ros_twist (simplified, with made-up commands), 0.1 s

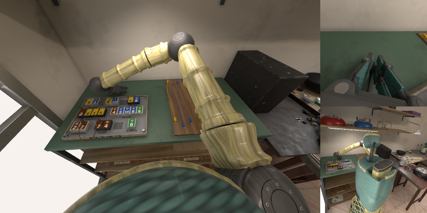R 844 -26 30, 52 -56 -65, -73 -68 0, 11. Base. Head -22 46. Camera 124 -31 528, 64 -26 -72, -38 -93 0

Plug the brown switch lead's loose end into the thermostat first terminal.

twist: {linear: {x: 0.001, y: 0.008, z: 0.056}, angular: {x: 0.13, y: 0.13, z: -0.01}}
gripper: {position: 0.000}
cmd_vel: {linear: {x: 0.000, y: 0.000}, angular: {z: 0.00}}
head: {pan: 0.00, tilt: 0.00}
